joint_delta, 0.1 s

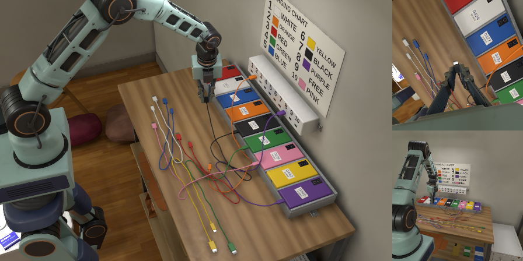R joints -12 44 6 88 4 44 -66, 577 196 124, 4 15 -99, 98 -19 1, 15. Torso joints 437. Base. Camera 240 -873 1087, 19 68 -71, 96 -28 -1

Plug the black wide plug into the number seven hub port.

R500471444473540541629485
